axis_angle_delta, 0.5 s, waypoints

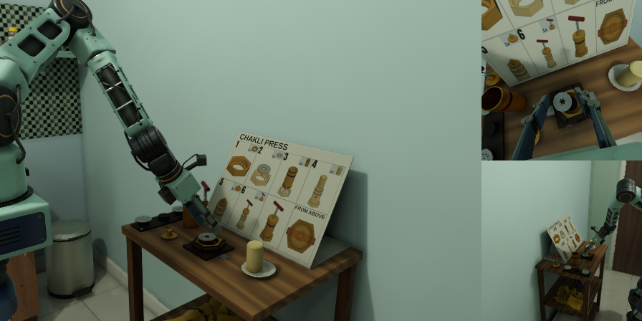R 515 -41 70, 57 -8 -82, -13 -99 1, 62. Base. Camera -136 -780 501, 70 67 -25, 70 -72 4

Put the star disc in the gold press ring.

position: 0.0 0.2 -0.4; rotation: -0.01 -0.19 -0.98 6.1
